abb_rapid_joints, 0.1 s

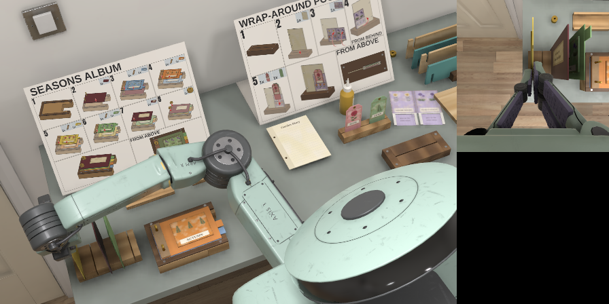R joints -3 111 -86 93 -96 97 98, 656 410 174, 45 -3 -89, -5 -100 0, 1. Torso joints 619. Base. Camera -224 288 1337, 62 -19 -76, -39 -92 -9
MoveAbsJ [-3.4,110.7,-86.4,93.2,-95.9,96.9,98.5], vmax, fine, tool0;
g_MoveTo 1.2;
Set_torso [618.7];
Set_base [0.0,0.0,0.0];

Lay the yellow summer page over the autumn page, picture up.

MoveAbsJ [0.6,113.0,-81.3,94.0,-93.7,96.4,97.4], vmax, fine, tool0;
g_MoveTo 0.3;
